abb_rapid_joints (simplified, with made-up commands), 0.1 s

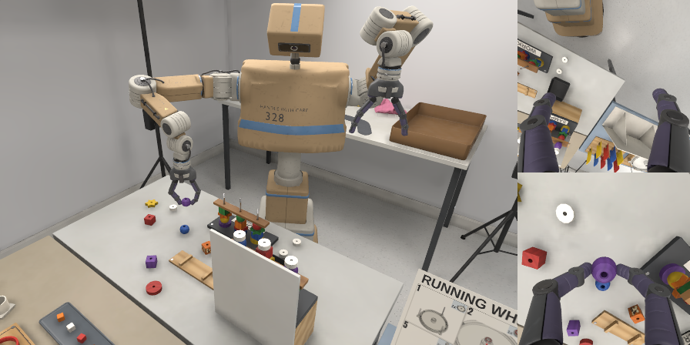R joints 102 61 -119 122 -70 -6 52, 299 -373 886, 1 0 -100, -12 99 0, 28, tips 0 -22 146, 0 22 146. L joints 154 16 -131 86 -84 58 50, 376 249 1238, 3 0 -100, -1 100 0, 126, tips 0 75 146, 0 -74 147. Torso joints 531. Base. Camera 1358 -3 1630, -87 -8 -49, -10 99 1
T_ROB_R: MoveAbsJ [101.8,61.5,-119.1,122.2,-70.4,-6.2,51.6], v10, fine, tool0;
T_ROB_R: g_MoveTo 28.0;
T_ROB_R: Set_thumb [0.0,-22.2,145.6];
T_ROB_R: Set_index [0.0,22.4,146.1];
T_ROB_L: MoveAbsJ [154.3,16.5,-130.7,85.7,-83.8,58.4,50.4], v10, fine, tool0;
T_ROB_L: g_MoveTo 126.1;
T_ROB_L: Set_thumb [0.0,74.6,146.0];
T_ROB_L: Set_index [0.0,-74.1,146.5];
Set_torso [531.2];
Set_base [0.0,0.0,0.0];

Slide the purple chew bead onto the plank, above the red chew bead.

T_ROB_R: MoveAbsJ [106.6,53.0,-116.7,123.5,-73.2,0.3,66.5], v400, fine, tool0;
T_ROB_R: g_MoveTo 13.4;
T_ROB_R: Set_thumb [0.0,-13.3,143.1];
T_ROB_R: Set_index [0.0,8.5,141.7];
T_ROB_L: MoveAbsJ [154.3,16.4,-130.7,85.6,-83.8,58.5,50.3], v10, fine, tool0;
Set_base [-0.1,-0.2,0.0];
